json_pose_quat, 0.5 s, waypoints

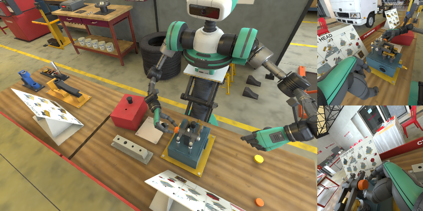R 571 19 988, 1 96 -29, 100 -1 0, 16, tips 15 25 124, 15 68 126, 6 43 74, -10 40 66, -21 39 59. L 491 348 1040, -35 -42 -84, -77 64 0, 29, tips 15 -16 124, 15 -77 125, 6 -44 74, -10 -40 66, -21 -39 59. Base. Camera 963 234 1647, -55 -40 -73, -49 86 -10
{"right": {"position": [0.571, 0.019, 0.988], "rotation": [0.417, -0.573, -0.565, -0.423], "gripper": 0.016, "thumb": [0.015, 0.025, 0.124], "index": [0.015, 0.068, 0.126], "middle": [0.006, 0.043, 0.074], "ring": [-0.010, 0.040, 0.066], "little": [-0.021, 0.039, 0.059]}, "left": {"position": [0.491, 0.348, 1.040], "rotation": [0.257, 0.408, -0.868, 0.120], "gripper": 0.029, "thumb": [0.015, -0.016, 0.124], "index": [0.015, -0.077, 0.125], "middle": [0.006, -0.044, 0.074], "ring": [-0.010, -0.040, 0.066], "little": [-0.021, -0.039, 0.059]}, "base": [0.000, 0.000, 0.000]}

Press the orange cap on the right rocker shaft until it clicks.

{"right": {"position": [0.575, 0.017, 0.988], "rotation": [0.471, -0.528, -0.526, -0.471], "gripper": 0.005, "thumb": [0.014, 0.031, 0.125], "index": [0.015, 0.058, 0.126], "middle": [0.006, 0.044, 0.074]}, "left": {"index": [0.014, -0.077, 0.125], "middle": [0.006, -0.044, 0.075]}}
